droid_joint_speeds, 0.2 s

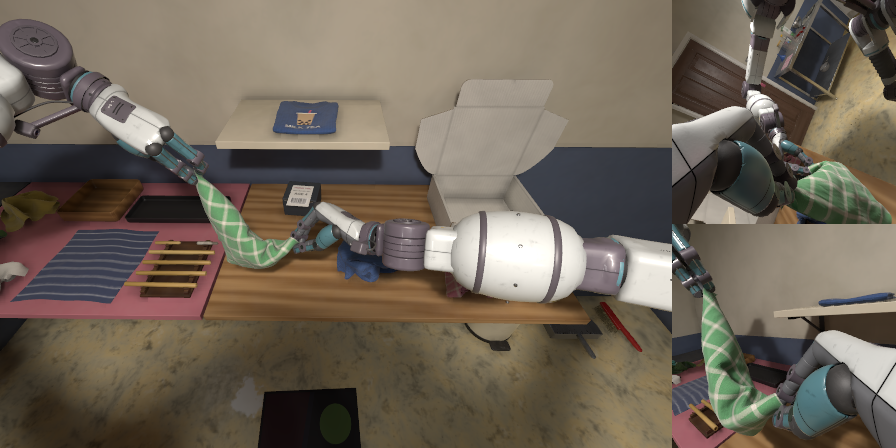R joints 83 45 -92 114 11 -19 104, 636 84 1005, 1 73 -68, 89 31 34, 0, tips 21 49 154, 30 65 155, 6 61 155. L joints 97 65 -73 96 136 -78 -101, 645 273 1186, 27 -37 -89, 53 83 -18, 0, tips 20 -49 153, 30 -60 154, 6 -63 154. Torso joints 524. Base. Head 0 43. Camera 164 0 1504, 73 0 -68, 0 -100 0

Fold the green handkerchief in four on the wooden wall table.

[0.41, 0.01, -0.29, 0.18, 0.30, -0.43, -0.17, 1.00, 0.000, 0.000, 0.000, 0.000, 0.000, 0.000, 0.000, 0.000, 0.000, -0.14, 0.13, -0.02, 0.04, 0.10, 0.28, 0.40, 1.00, 0.000, 0.000, 0.000, 0.000, 0.000, 0.000, 0.000, 0.000, 0.000, 0.000, 0.000, 0.000, 0.00, 0.00, 0.00]
